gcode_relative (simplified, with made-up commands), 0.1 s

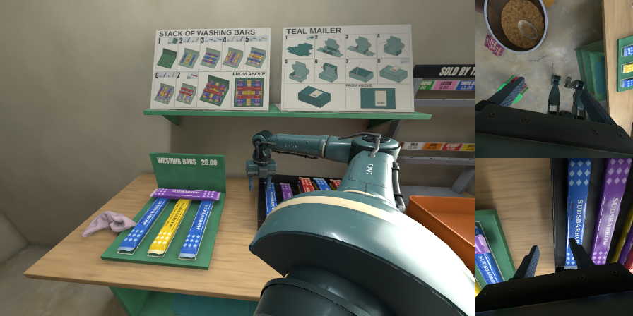R 316 -568 107, 1 -1 -100, -78 -63 0, 59. L 423 228 361, 0 0 -100, 0 -100 0, 110. Base. Head -55 26. Camera 82 -75 506, 52 -74 -44, -82 -57 0

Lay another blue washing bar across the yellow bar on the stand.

T1 G91 G1 X-9.4 Y-11.1 Z-1.9 A0.0 B0.0 C-2.9 S58.5
